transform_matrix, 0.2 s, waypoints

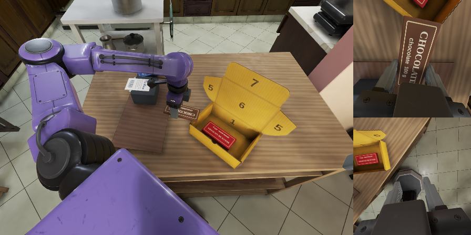R 378 -164 1171, 21 0 -98, 0 -100 0, 46. L 404 292 936, 0 1 -100, -93 -37 0, 57. Base. Head 40 56. Camera 105 45 1454, 43 36 -83, 64 -77 0
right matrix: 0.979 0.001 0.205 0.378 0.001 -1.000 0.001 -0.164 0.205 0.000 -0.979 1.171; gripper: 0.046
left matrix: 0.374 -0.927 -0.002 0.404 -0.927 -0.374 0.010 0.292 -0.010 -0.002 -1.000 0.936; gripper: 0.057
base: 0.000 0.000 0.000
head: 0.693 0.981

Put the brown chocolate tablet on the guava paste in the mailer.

right matrix: 0.978 -0.005 0.209 0.377 -0.004 -1.000 -0.002 -0.165 0.209 0.001 -0.978 1.171
left matrix: 0.105 -0.994 -0.002 0.446 -0.994 -0.105 0.000 0.184 0.000 0.002 -1.000 0.935; gripper: 0.052
base: 0.000 0.000 -0.001
